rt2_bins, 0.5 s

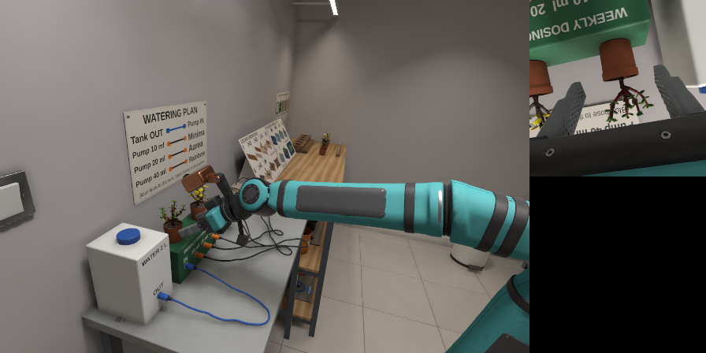R 597 -279 1024, 80 -26 -53, 31 95 0, 76. Camera 435 368 1420, -4 -93 -35, -100 2 6

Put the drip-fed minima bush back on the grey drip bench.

0 167 115 110 128 128 128 79
